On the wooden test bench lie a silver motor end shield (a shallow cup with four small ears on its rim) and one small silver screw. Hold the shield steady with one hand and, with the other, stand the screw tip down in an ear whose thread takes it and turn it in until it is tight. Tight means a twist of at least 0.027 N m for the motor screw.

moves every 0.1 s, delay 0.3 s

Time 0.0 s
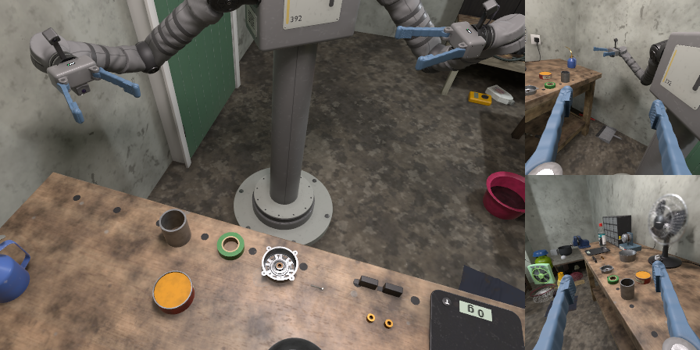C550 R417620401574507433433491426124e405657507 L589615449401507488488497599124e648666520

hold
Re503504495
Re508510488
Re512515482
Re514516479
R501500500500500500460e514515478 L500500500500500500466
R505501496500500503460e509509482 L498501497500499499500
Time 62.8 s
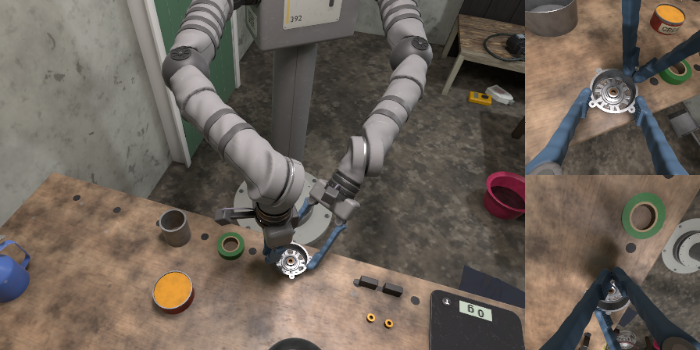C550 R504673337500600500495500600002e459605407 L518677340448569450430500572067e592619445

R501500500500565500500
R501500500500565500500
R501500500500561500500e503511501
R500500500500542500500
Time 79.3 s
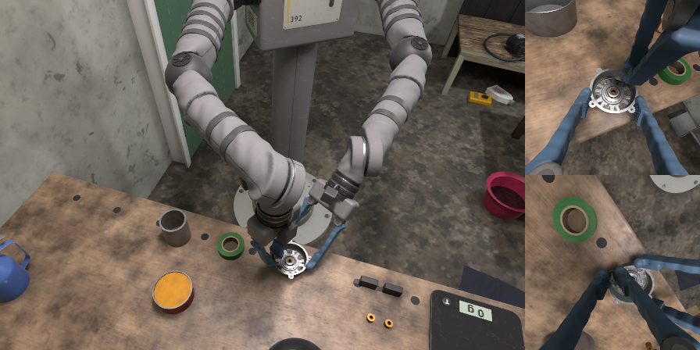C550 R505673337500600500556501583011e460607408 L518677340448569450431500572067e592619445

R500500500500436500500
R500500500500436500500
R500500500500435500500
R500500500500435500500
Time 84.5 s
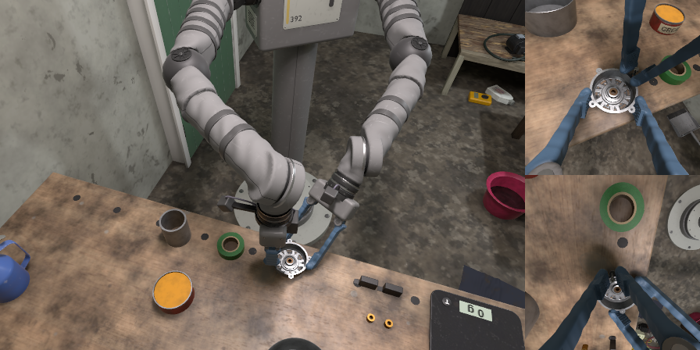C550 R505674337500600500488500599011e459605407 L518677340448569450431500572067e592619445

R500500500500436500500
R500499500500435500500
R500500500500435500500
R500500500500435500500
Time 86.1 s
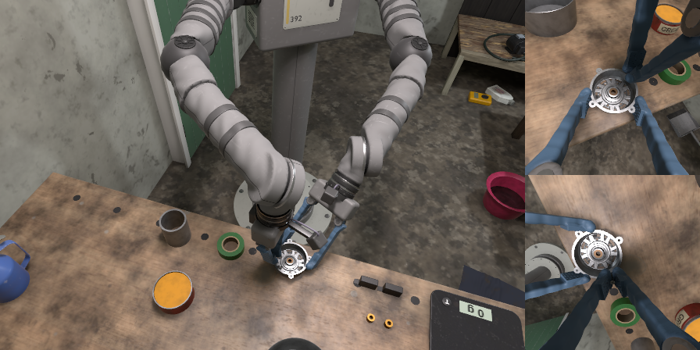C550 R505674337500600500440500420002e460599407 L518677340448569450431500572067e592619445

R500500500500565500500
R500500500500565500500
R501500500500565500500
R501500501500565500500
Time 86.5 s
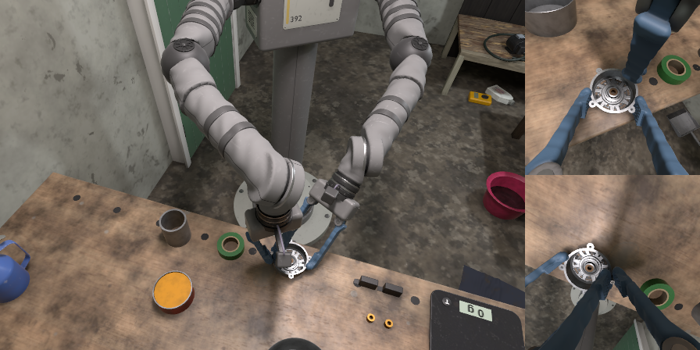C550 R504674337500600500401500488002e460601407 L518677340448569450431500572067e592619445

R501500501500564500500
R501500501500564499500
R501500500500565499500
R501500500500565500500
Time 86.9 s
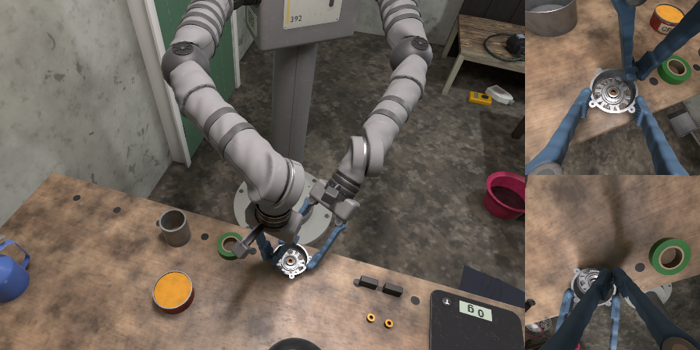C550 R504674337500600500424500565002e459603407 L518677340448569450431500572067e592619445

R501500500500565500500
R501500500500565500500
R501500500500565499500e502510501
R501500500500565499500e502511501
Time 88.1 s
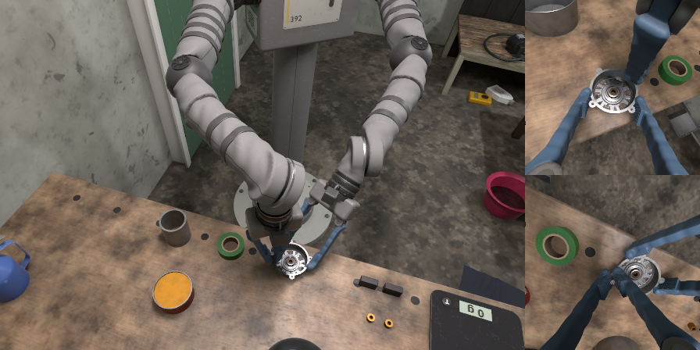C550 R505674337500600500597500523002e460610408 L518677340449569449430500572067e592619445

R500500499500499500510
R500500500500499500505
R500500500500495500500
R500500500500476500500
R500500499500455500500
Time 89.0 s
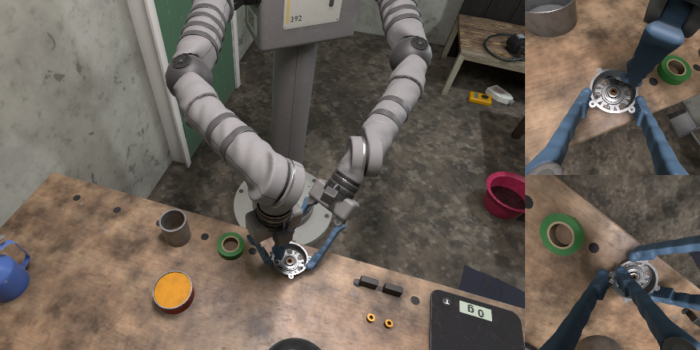C550 R505674337500600500578500562011e460608408 L518677340448569450431500572067e592619445

R500499500500436500500
R500500500500436500500
R500500500500436500500
R500500499500435500500
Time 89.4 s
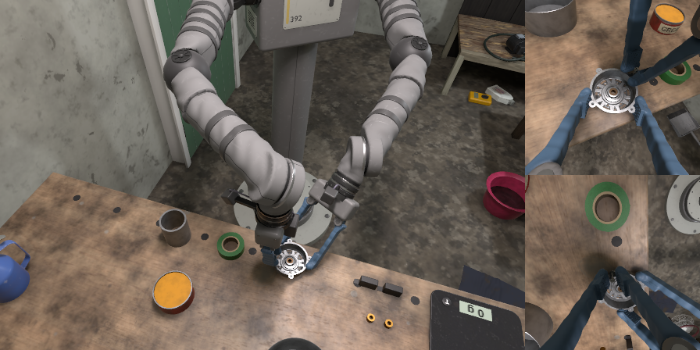C550 R505674337500600500508500600011e460605407 L518677340448569450431500572067e592619445

R500500500500435500500
R500500500500435500500
R500499500500436500500
R500500500500436500500
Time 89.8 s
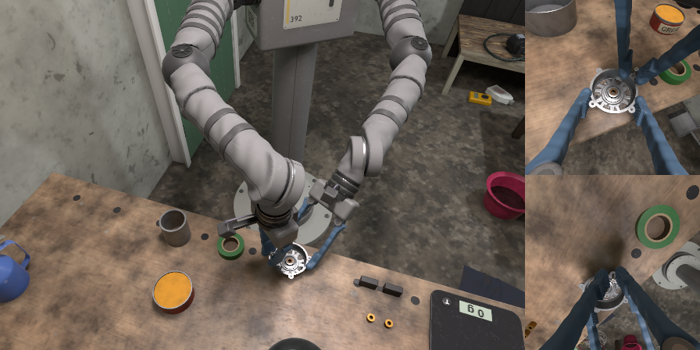C550 R505674337500600500433500574011e460603407 L518677340448569450431500572067e592619445

R500500500500435500500
R500500500500435500500
R500500500500435500500
R500500500500436500500
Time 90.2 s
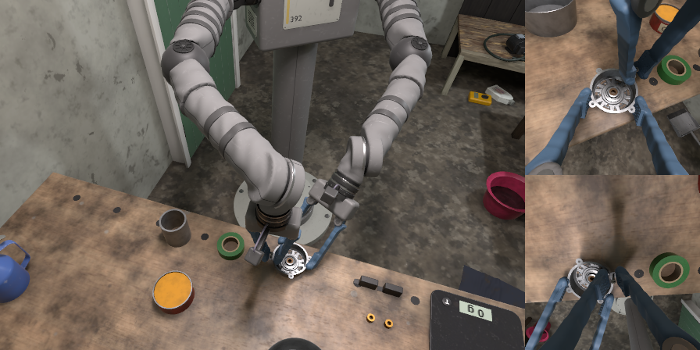C550 R505674337500600500400500502011e460601407 L518677340448569450431500572067e592619445

R500500500501436500500
R500500500500439500489
R500500500500457500500
R500500500500482500500
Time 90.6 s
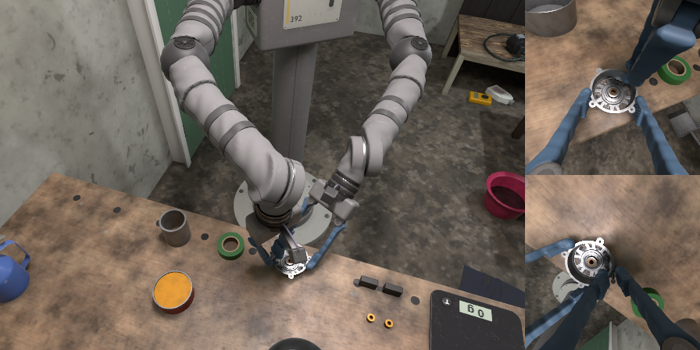C550 R505674337500600500430500428011e460599407 L518677340448569450431500572067e592619445

R500500500500517500500
R500500500500544500500e500507500
R500500500500559500500
R500500500500564500500
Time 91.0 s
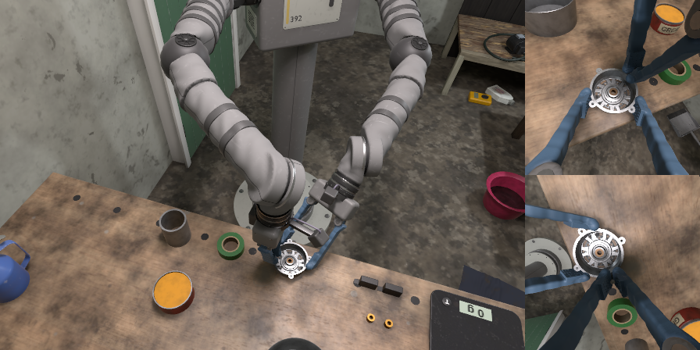C550 R505674337500600500454500411002e460598407 L518677340448569450431500572067e592619445

R500500500500565500500
R501500500500565500500
R501500500500564500500
R501500500500564500500
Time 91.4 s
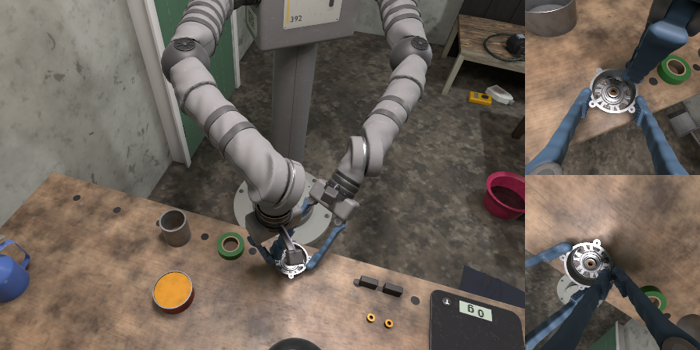C550 R504674337500600500405500468002e460600407 L518677340448569450431500572067e592619445

R501500501500565500500
R501500500500565500500
R501500501500565500500
R501500500500565500500
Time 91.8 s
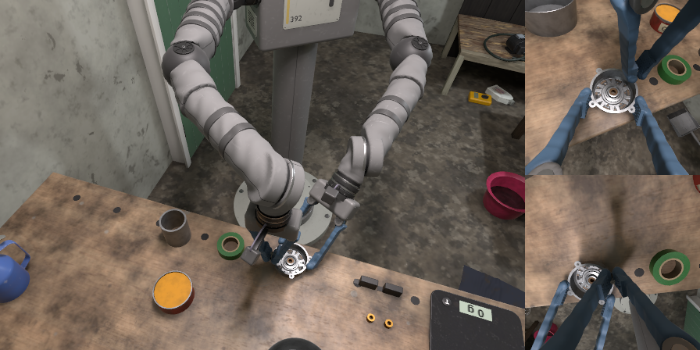C550 R504674337500600500412500548002e460602407 L518677340448569450431500572067e592619445

R501500500500565500500
R501500500500564500500
R501500500500564500500
R501500500500565500500
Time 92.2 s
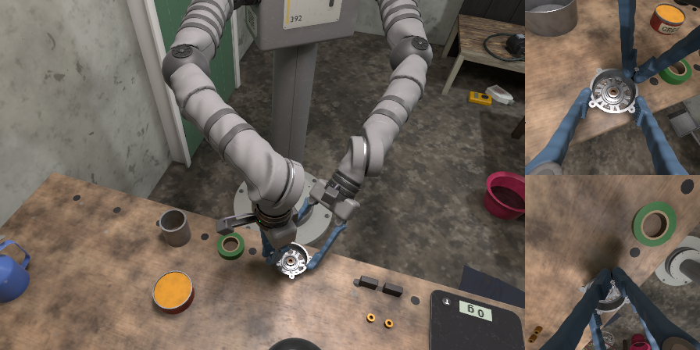C550 R504674337500600500475500597002e460604407 L518677340448569450430500572067e592619445

R501500500500565500500e500511501
R501500500499565500500
R501500500499565500500
R501500499500561500500
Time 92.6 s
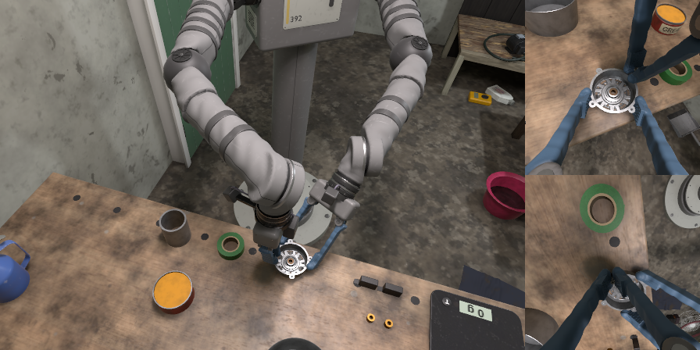C550 R504674337500600500554500584002e460607407 L518677340448569450430500572067e592619445

R501500499500542499500
hold
hold
R500500500500501500500
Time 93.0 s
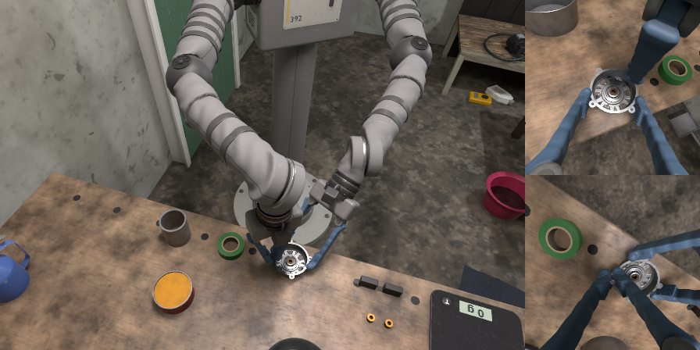C550 R505674337500600500596500527002e461610408 L518677340449569449430500572067e592619445

hold
hold
R500500499500499500510
R500500499500495500505
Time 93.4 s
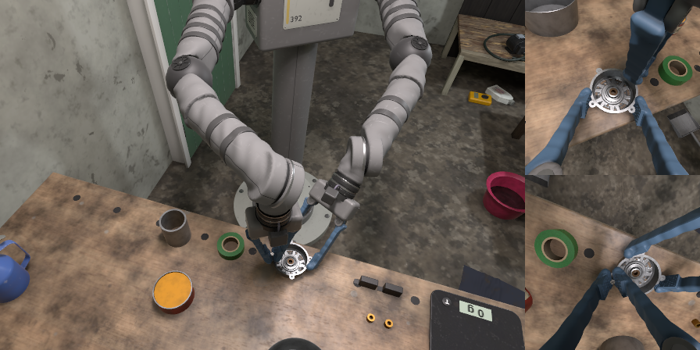C550 R505674337500600500598500521002e460610408 L518677340448569450430500572067e592619445

R500500499500478500500
R500500500500458500500
R500500500500445500500
R500500500500440500500
R500500500500439500500
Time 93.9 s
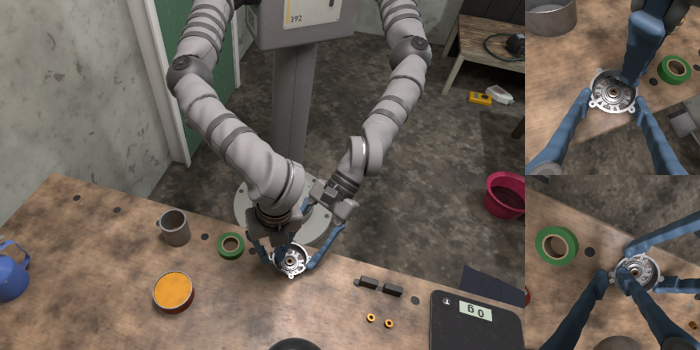C550 R505674337500600500593500537012e460609408 L518677340448569450431500572067e592619445

R500500500500439500500
R500499500500440500500
R500500500500440500500
R500500500500440500500
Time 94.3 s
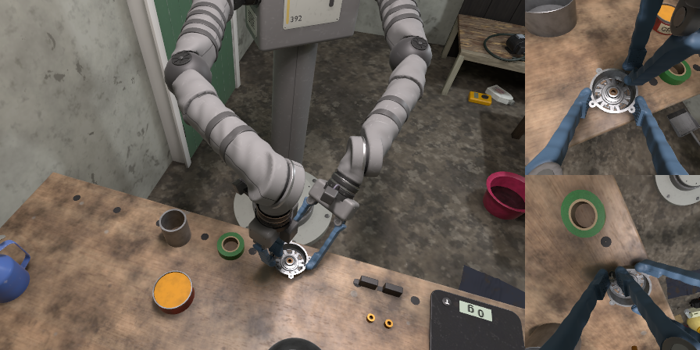C550 R505674337500600500543500590011e460606407 L518677340448569450431500572067e592619445

R500500500500439500500
R500500500500439500500
R500500500500439500500
R500500500500440500500
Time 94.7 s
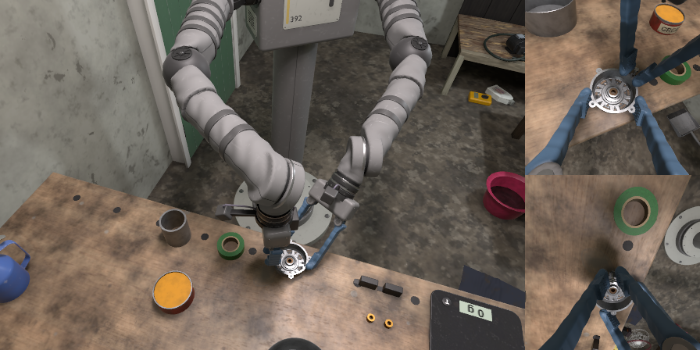C550 R505674337500600500469500595011e460604407 L518677340448569450431500572067e592619445

R500499500500440500500
R500500500500439500500
R500500499500439500500
R500500500500440500500
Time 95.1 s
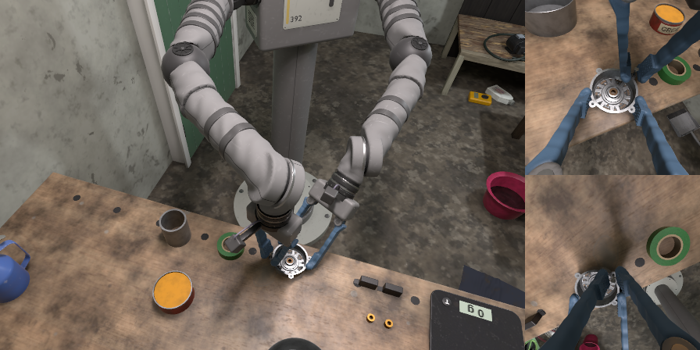C550 R505674337500600500412500547011e460602407 L518677340448569450431500572067e592619445

R500500500500443500489
R500500500500460500500
R500500500501484500500
R500500500500516500500
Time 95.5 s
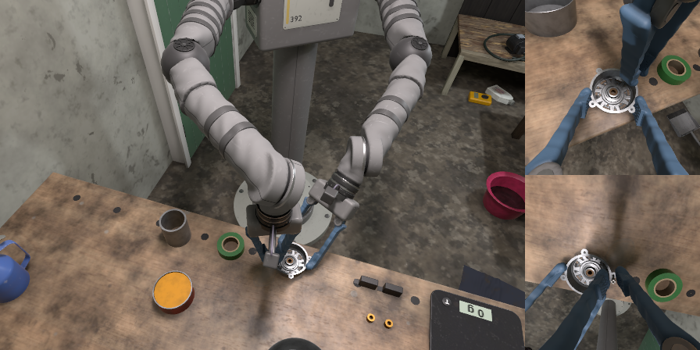C550 R505674337500600500404500473011e460600407 L518677340448569450431500572067e592619445

R500500500500540500500
R501500500500555500500
R501500500500560500500e499509500
R501500500500561500500
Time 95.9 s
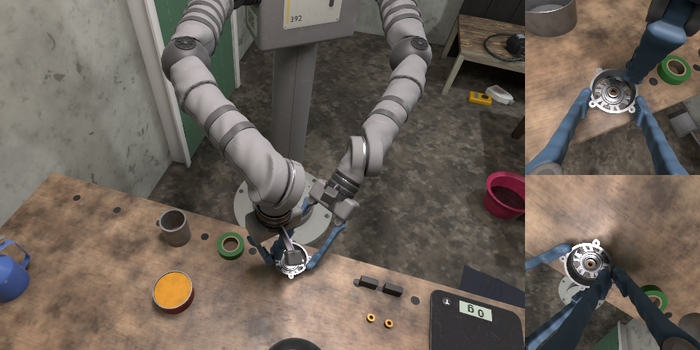C550 R505674337500600500407500462002e460600407 L518677340448569450431500572067e592619445

R500500500500561500500
R500500500500561500500
R501500500500560500500
R501500500500560500500
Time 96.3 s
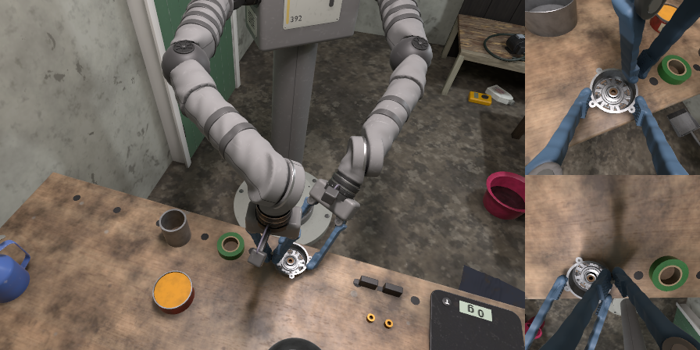C550 R505674337500600500406500535002e460602407 L518677340448569450431500572067e592619445

R501500500500561500500
R501500500500561500500
R501500500500561500500
R501500500500561500500
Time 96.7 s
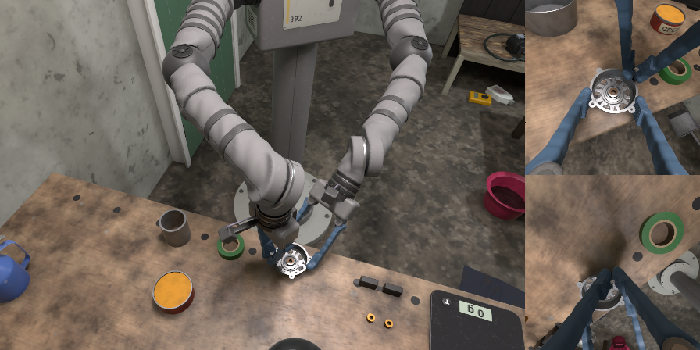C550 R504674337500600500457500590002e460604407 L518677340448569450430500572067e592619445

R501500500500561500500
R501500500500561500500
R501500500499560500500
R501500500499560500500
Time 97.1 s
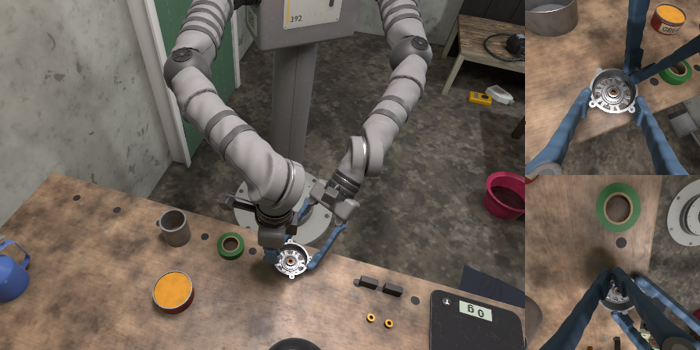C550 R504674337500600500532500595002e460606407 L518677340448569450430500572067e592619445

R500500500500557500500
R500500500500540499500
hold
hold
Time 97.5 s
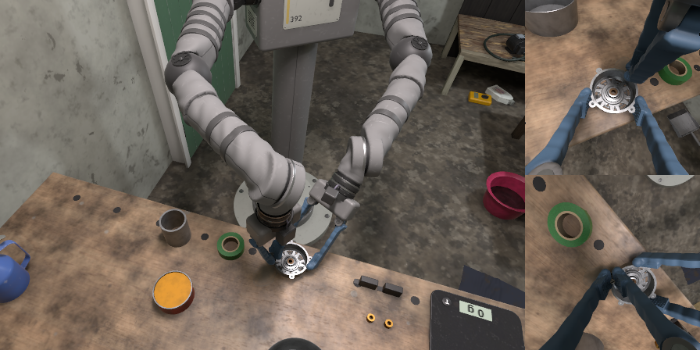C550 R505674337499600500589501546002e460609408 L518677340448569450430500572067e592619445

hold
hold
R501500499500500500510
R501500499500500500507
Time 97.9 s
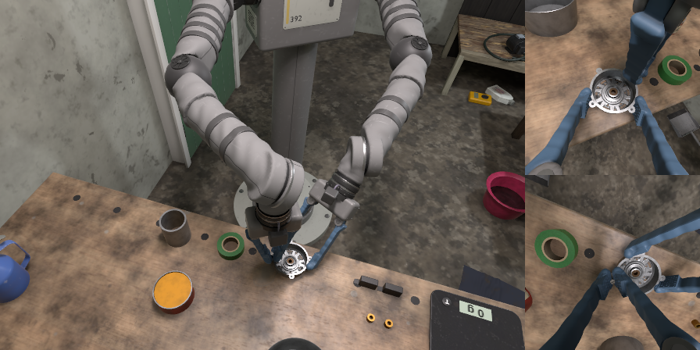C550 R504674337500600500598500522002e460609408 L518677340448569450430500572067e592619445

hold
hold
R500500500
hold
R499499500500497500500
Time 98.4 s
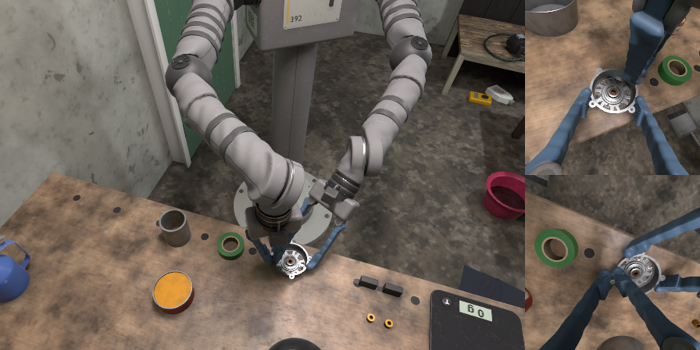C550 R505674337500600500598500522012e460609408 L518677340448569450431500572067e592619445

R500499500500490500500
R500496500500484500500
R500494500500481500500
R500493500500474500500
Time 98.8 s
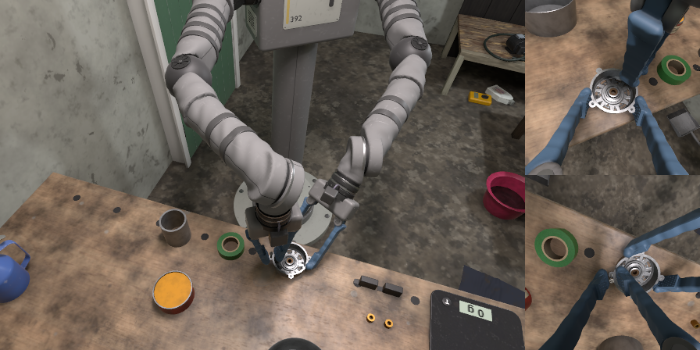C550 R505673337500600500596500526013e460609408 L518677340448569450431500572067e592619445

R500496500500461500500
R500499500500450500500
R500500500500444500500
R500500500500443500500
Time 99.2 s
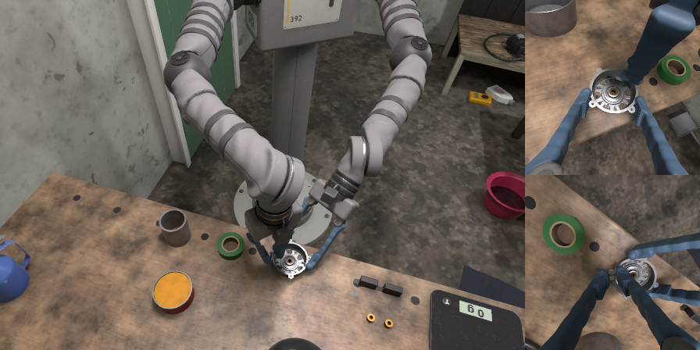C550 R505672337500600500582500557013e460607408 L518677340448569450431500572067e592619445

R500500500500442500500
R500500499500442500500
R500500500500443500500
R500500500500454500500
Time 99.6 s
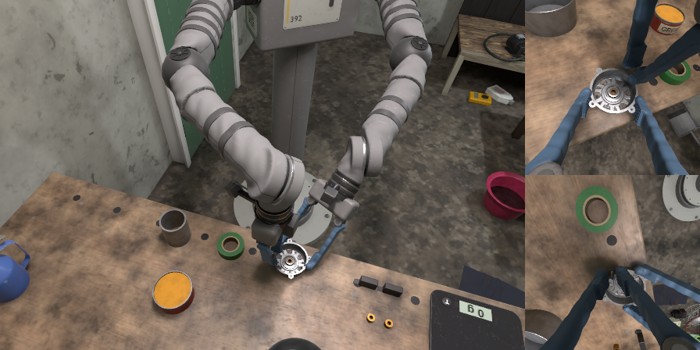C550 R505672337500600500525500597013e459604407 L518677340448569450431500572067e592619445

R500500500500473500500
hold
hold
R500500500500500500487
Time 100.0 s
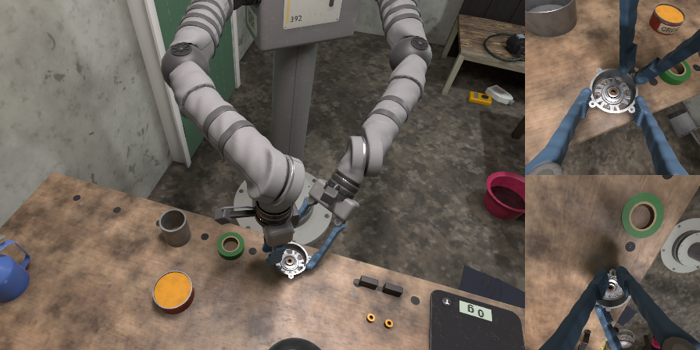C550 R505671337500600500468500595013e459602407 L518677340448569450431500572067e592619445

hold
hold
hold
hold
hold
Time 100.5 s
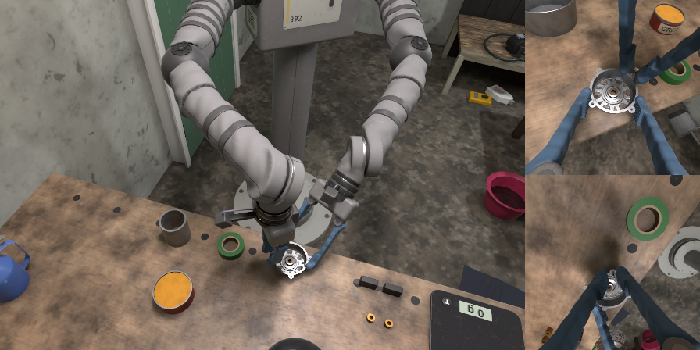C550 R505672337500600500466500594007e460602407 L518677340448569450431500572067e592619445

R500500500500507500500
R500500500500521500500
R500500500500533500500
R500500500500539500500
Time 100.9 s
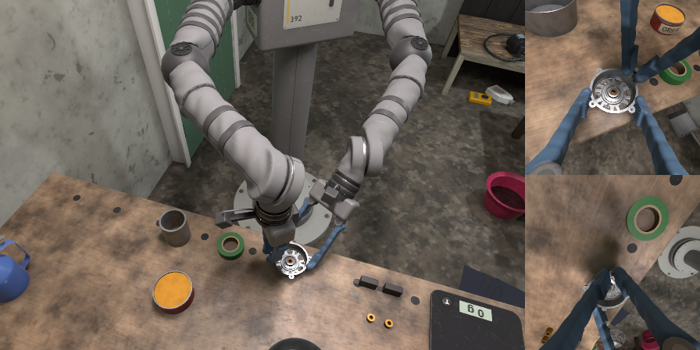C550 R505672337500600500468500595006e459603407 L518677340448569450430500572067e592619445

R500500499500540500500e501508500
R500500499500540500500
R500500500500540500500
R500500500500540500500
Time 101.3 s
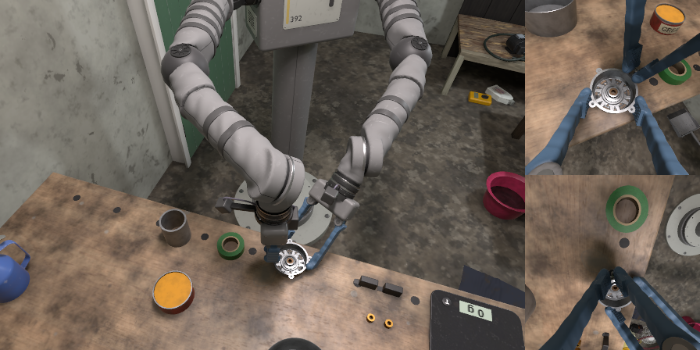C550 R505672337500600500512500599006e459604407 L518677340448569450431500572067e592619445

R500500500500540500500
R500500500500540500500
R500500500500540500500
R500500500500540500500
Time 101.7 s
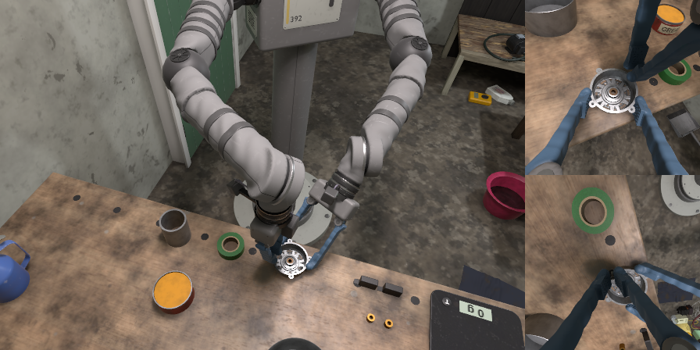C550 R505672337500600500559500581006e459606408 L518677340448569450431500572067e592619445

R500500500500532500500
R500500500500519500500
hold
hold
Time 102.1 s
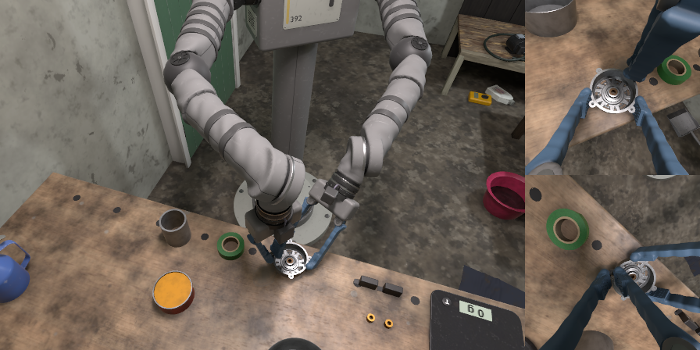C550 R504672337500600500590500544006e460608408 L518677340448569450431500572067e592619445

hold
R501500500500500500518
hold
hold
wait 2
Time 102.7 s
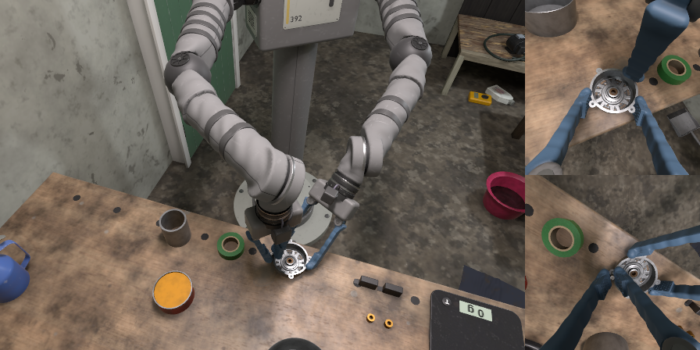C550 R504672337500600499592500538006e460608408 L518677340448569450431500572067e592619445

hold
L500500500500500500521
hold
R499499500
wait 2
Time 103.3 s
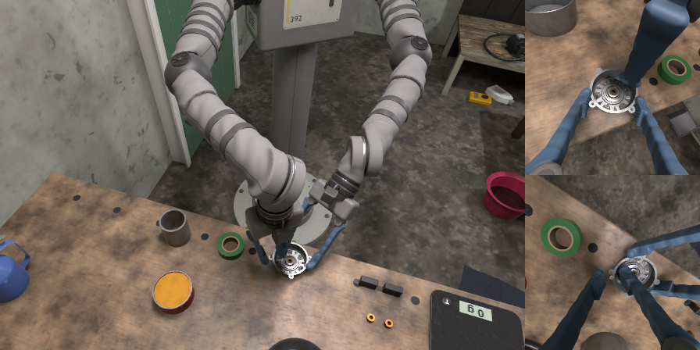C550 R505672337500600499592500538024e460608408 L518677340448569450431501572067e592619445

hold
R500500500500500500510
R500497500
R500493500 L500498500
R500486501500499499500 L500496501
